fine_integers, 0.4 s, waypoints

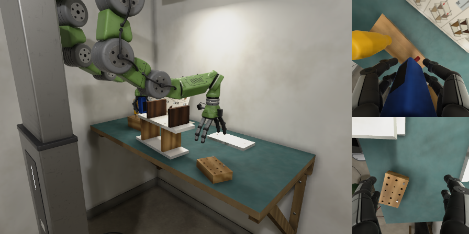R 497 -243 130, 0 0 -100, 100 -4 0, 126, tips 19 -79 144, 18 79 144, -18 79 144, -18 -79 144. L 537 340 138, 0 0 -100, 70 -71 0, 52, tips 18 34 147, 18 -34 147, -18 -34 147, -18 34 147. Base. Camera -304 -826 503, 67 69 -28, 71 -70 0
49734,-24252,12997,22578,21782,-5,12610,1871,-7903,14368,1842,7855,14374,-1842,7923,14405,-1842,-7872,14378,53715,33999,13768,29078,11865,-55,5193,1819,3364,14683,1842,-3429,14700,-1842,-3424,14686,-1842,3441,14678,0,0,0

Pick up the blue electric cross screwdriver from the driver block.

49741,-24250,12992,22579,21782,-17,12610,1870,-7848,14334,1842,7844,14384,-1842,7846,14390,-1842,-7829,14456,53723,34005,13803,29079,11857,-26,4045,1819,2864,14682,1842,-2829,14700,-1842,-2924,14686,-1842,2941,14678,-1,2,0
